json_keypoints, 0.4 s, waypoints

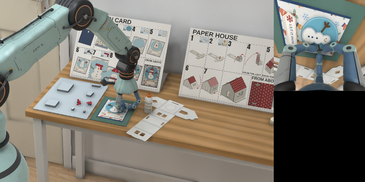R 575 -76 6, 0 0 -100, 100 4 0, 21, tips 0 -18 133, 17 9 133, -15 9 133. Base. Camera -719 -980 1014, 72 47 -50, 57 -82 5
{"arm": {"points": [574.3, -76.2, 125.9, 554.5, -76.6, 5.8, 595.0, -75.2, 6.0], "thumb": [0.0, -18.0, 132.6], "index": [16.8, 9.4, 132.9], "middle": [-15.3, 8.7, 132.8]}, "base": [0.0, 0.0, 0.000]}

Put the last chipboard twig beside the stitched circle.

{"arm": {"points": [574.8, -76.0, 131.4, 555.5, -76.5, 11.3, 595.1, -75.1, 11.5], "thumb": [0.0, -17.5, 132.9], "index": [16.4, 10.0, 133.6], "middle": [-15.1, 8.5, 132.7]}, "base": [-0.1, 0.0, 0.000]}
